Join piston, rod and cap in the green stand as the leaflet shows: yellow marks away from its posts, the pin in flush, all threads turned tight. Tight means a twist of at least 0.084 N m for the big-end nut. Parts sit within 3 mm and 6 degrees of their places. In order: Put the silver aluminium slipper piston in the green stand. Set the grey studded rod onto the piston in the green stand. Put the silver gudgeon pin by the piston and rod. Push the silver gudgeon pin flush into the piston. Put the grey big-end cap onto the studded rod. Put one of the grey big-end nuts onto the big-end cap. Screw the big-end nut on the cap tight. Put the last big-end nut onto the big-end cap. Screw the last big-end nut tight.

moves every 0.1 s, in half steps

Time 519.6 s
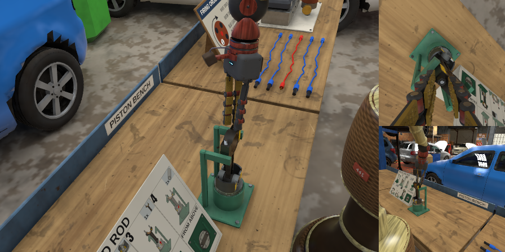C540 R521631413492598482534485407021e610498428

R503496499505456509500
R504496497507410517500
R505496498508392520500
R504496500510392521500
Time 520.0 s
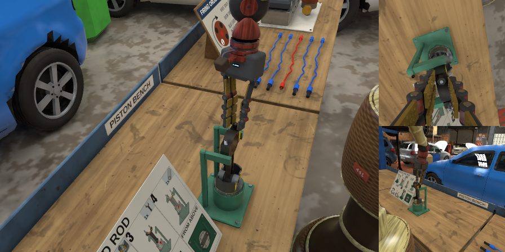C540 R521631412492598482583496445021e610498428

R504494500510392521500
R507494499510392521500
R506496501508392520500
R506498501508392520500
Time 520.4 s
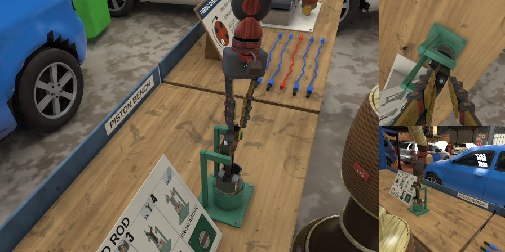C540 R522630412492598482597512523021e612498428

R504498502510392521500
R504496502510392521500
R505496504510392521500
R505496504510392521500
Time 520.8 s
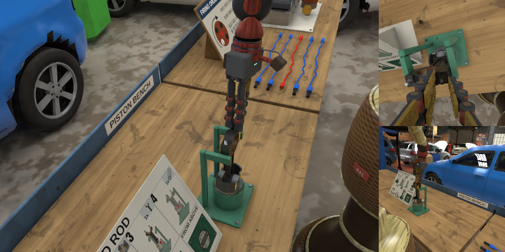C540 R522630413491598482547520586021e612499428

R505498504511392519500
R503498504511392519500
R501498503508392520500
R501498503508392520500
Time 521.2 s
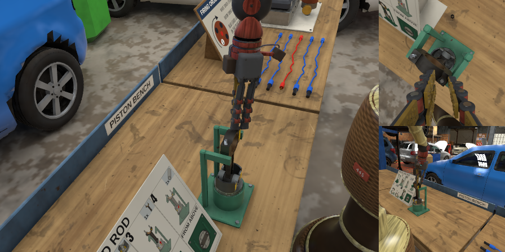C540 R522631413492598482477516596021e613499428

R500498504510392521500
R500498504510392521500
R501496503510392521500
R501496503510392521500
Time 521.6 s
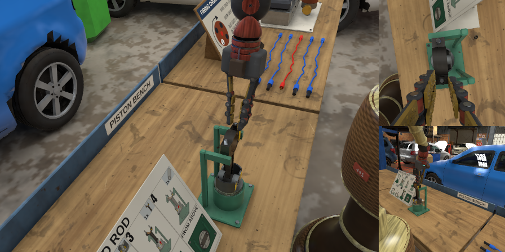C540 R522631414492598482408500540021e613500429

R499498502510392521500
R498500499510392521500
R498498499510392521500
R500496500508394520487
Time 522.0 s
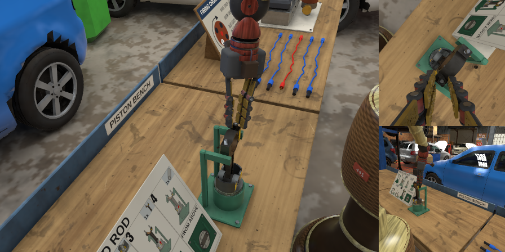C540 R521631414492598482409485461021e612501429

R500496500507408517500
R500496500506426514500
R503496499505458509500
R503498499501486503500
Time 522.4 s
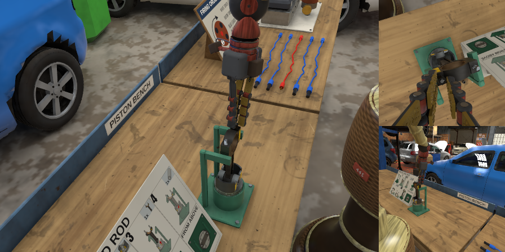C540 R521631413492598482436481425014e613501429

hold
hold
hold
R502498501500500500494
hold
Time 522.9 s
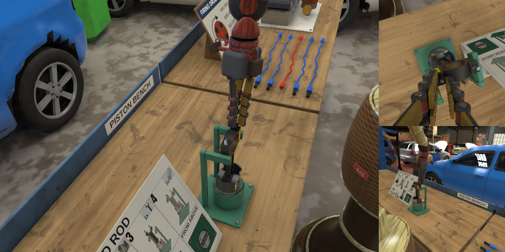C540 R521631413492598482436481425013e612501429

hold
R504498502496546494500
R505498503492590485500
R506498501490606479500
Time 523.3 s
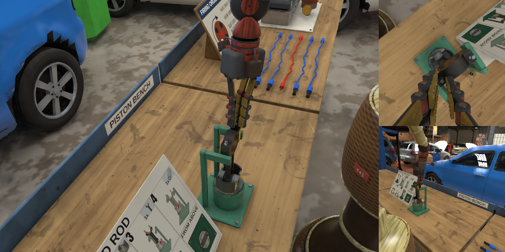C540 R521631414491598482415483451012e613501429

R506498501490608479500
R504498500490608479500
R506498501490608479500
R506498501490608479500
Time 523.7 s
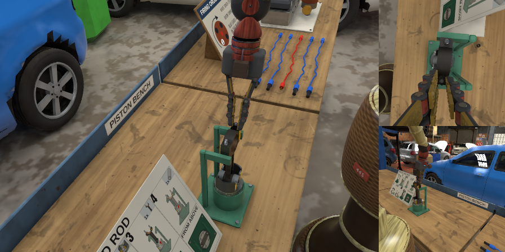C540 R522631414492598482404497529012e613500429

R505498498490608479500
R505496498490608479500
R505498498490608479500
R504498497490608479500
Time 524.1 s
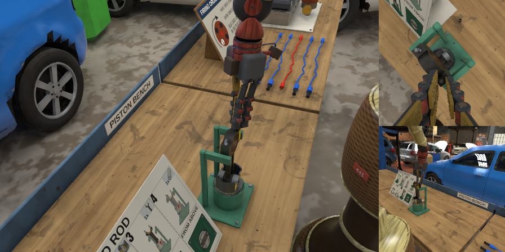C540 R522631413491598482456512589012e613499428

R504498497488608479500
R504498497488608479500
R502498496488608479500
R501498498489608481500
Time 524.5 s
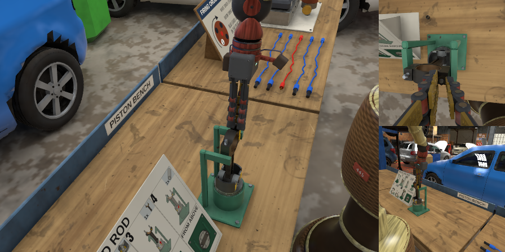C540 R522631413492598482536519591012e612499428

R501498498489608481500
R501498498489608481500
R499498497490608479500
R498498499490608479500
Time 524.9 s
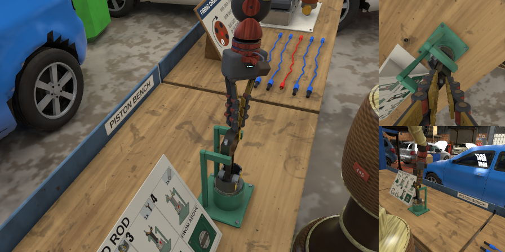C540 R522631412492598482596512525012e611499428

R498498499489608481500
R500498500489608481500
R499498502489608481500
R498498504492608480500
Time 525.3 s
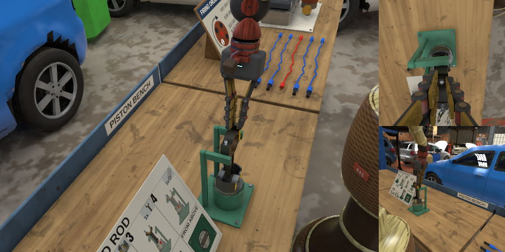C540 R521631412492598482585497447012e611499428

R501498503492606480510
R502498501491592482509
R502498501493574488500
R501498503495542491500
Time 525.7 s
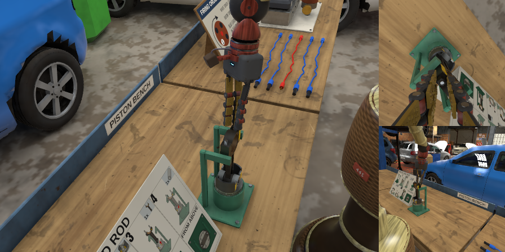C540 R521631412492598482537486408021e610498428

R502496501499514497500
R502496501500502500500
hold
hold
hold
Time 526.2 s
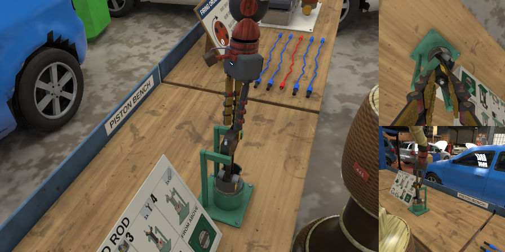C540 R521631413492598482534486407021e610498428

R502496501505454509500
R503496499507408517500
R504494497508390520500
R505494498510388521500
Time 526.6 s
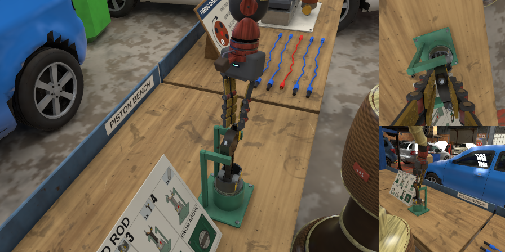C540 R521631412492598482585497447021e610499428

R506496501510388521500
R506496501510390521500
R504496500508390520500
R504496500508388520500
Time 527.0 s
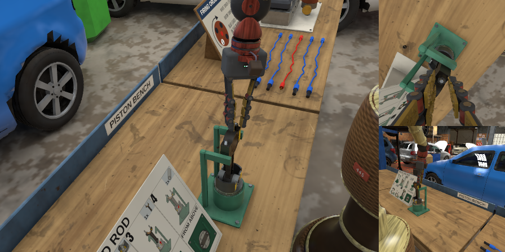C540 R522630412492598482595513527021e611499428

R505498503510388521500
R505498503509390522500
R505498503510390521500
R505498504510388521500
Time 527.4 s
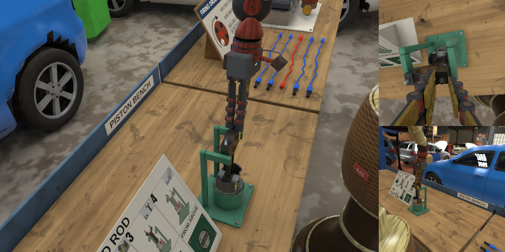C540 R522631412492598482541520589021e612499428

R502496505510388521500e490502502
R502496505510390521500
R503498504510390521500
R503498504510388521500
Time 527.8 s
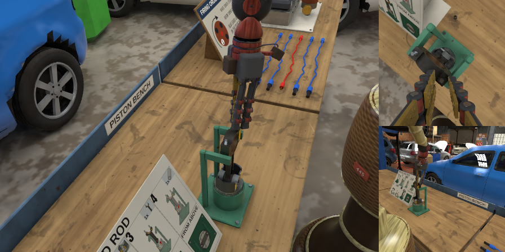C540 R522631413492598482459513590021e612499429

R501496503510388521500
R499498502510390521500
R499500502510390521500
R499498502510390521500
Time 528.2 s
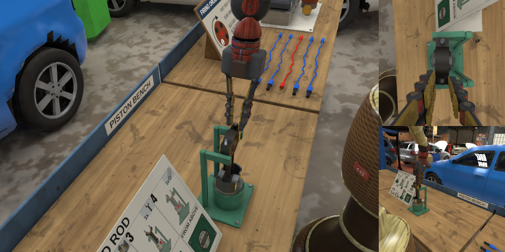C540 R522631414492598482405498530021e612500429

R499496502510390521500
R499496502510388521500
R498498499510388521500
R498498499508392520487
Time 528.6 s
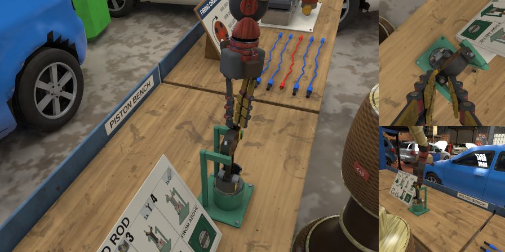C540 R521631414492598482415484450021e612501429

R501496498506406519500
R501496498506424514500
R502496501505456509500
R502498501
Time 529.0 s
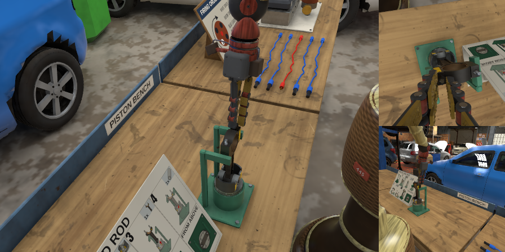C540 R521631413492598482447481417013e612501429

hold
hold
R502498501500500500494
hold
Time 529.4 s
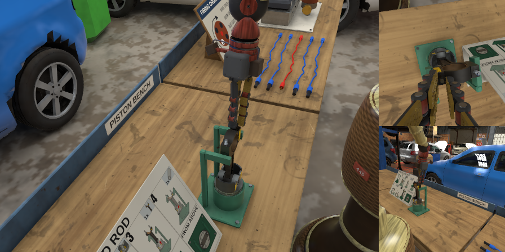C540 R521631413492598482448480417013e612501429

hold
R504498502495544493500
R505498503492588485500
R505498503492604480500
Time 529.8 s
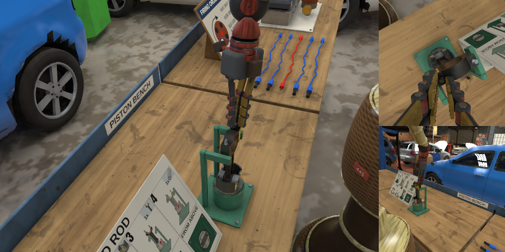C540 R521631414491598482417483446012e612501429

R505498503490604479500
R506498501489604481500
R506498501491604482500
R504498500492604480500
